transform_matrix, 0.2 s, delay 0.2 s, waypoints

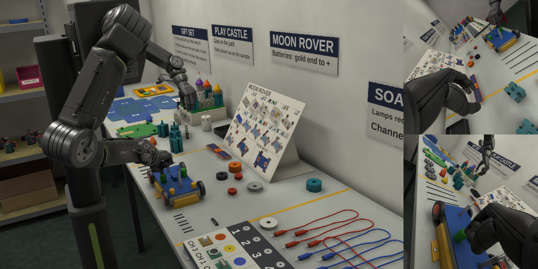R 152 -5 888, 19 19 -96, 68 68 27, 0, tips 18 37 68, 15 39 104, 5 37 62, -8 34 55, -19 32 50. L 386 359 982, 0 0 -100, -18 98 0, 26, tips 12 -20 104, 20 -58 105, 5 -58 105, -8 -34 55, -18 -33 50. Base. Camera -120 -1171 1451, 32 88 -35, 92 -38 -9
right matrix: -0.705 0.681 0.195 0.152 0.709 0.678 0.194 -0.005 0.000 0.275 -0.962 0.888; gripper: 0.000; thumb: 0.018 0.037 0.068; index: 0.015 0.039 0.104; middle: 0.005 0.037 0.062; ring: -0.008 0.034 0.055; little: -0.019 0.032 0.050
left matrix: -0.985 -0.175 -0.004 0.386 -0.175 0.985 -0.001 0.359 0.004 -0.001 -1.000 0.982; gripper: 0.026; thumb: 0.012 -0.020 0.104; index: 0.020 -0.058 0.105; middle: 0.005 -0.058 0.105; ring: -0.008 -0.034 0.055; little: -0.018 -0.033 0.050
base: 0.000 0.000 0.000

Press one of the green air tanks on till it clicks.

right matrix: -0.709 0.681 0.183 0.150 0.705 0.686 0.181 -0.008 -0.002 0.257 -0.966 0.872; index: 0.014 0.043 0.105; ring: -0.008 0.033 0.055; little: -0.018 0.033 0.050
left matrix: -0.985 -0.175 -0.005 0.386 -0.175 0.985 0.000 0.358 0.005 0.000 -1.000 0.982; index: 0.020 -0.058 0.106; middle: 0.005 -0.059 0.105
base: 0.000 -0.001 0.000
